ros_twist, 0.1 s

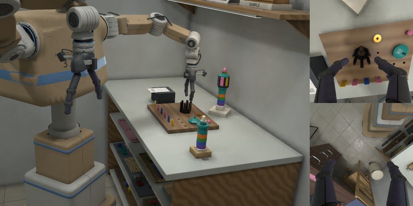R 313 -264 354, 0 0 -100, 0 100 0, 126, tips 0 -74 146, 0 74 147. L 298 657 112, 0 0 -100, 62 -79 0, 64, tips 0 41 146, 0 -40 146. Base. Camera 907 -1039 701, -41 85 -34, 89 44 5

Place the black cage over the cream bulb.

right_twist: {linear: {x: 0.000, y: 0.000, z: 0.000}, angular: {x: 0.00, y: 0.00, z: 0.00}}
right_gripper: {position: 0.126}
right_thumb: {thumb_x: 0.000, thumb_y: 0.000, thumb_z: 0.000}
right_index: {index_x: 0.000, index_y: 0.000, index_z: 0.000}
left_twist: {linear: {x: 0.005, y: -0.005, z: -0.062}, angular: {x: 0.00, y: 0.00, z: 0.00}}
left_gripper: {position: 0.064}
left_thumb: {thumb_x: 0.000, thumb_y: 0.000, thumb_z: 0.000}
left_index: {index_x: 0.000, index_y: 0.000, index_z: 0.000}
cmd_vel: {linear: {x: 0.000, y: 0.000}, angular: {z: 0.00}}
